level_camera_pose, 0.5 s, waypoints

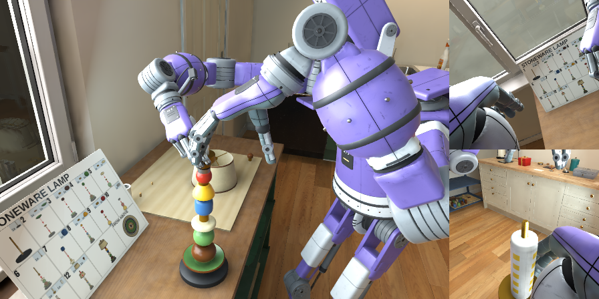R -42 353 692, 49 87 4, 8 1 -100, 48, tips 15 15 124, 24 78 125, 6 78 125, -10 40 62. L 23 240 475, -1 100 0, 100 1 -9, 96, tips 15 12 123, 21 -106 124, 4 -106 125, -13 -107 122. Base. Camera 722, 1 44 90, 100 -3 0
R490588423549587504508501400048t500500500i500500500m500500500r500500500 L506560369499600500600501491096t500500500i500500500m500500500r500500500 B500500500

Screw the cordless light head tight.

R490588423536587466431500428033t501514498i499493499m500493499r500501496 L506560369498600499600502491096 B499500500
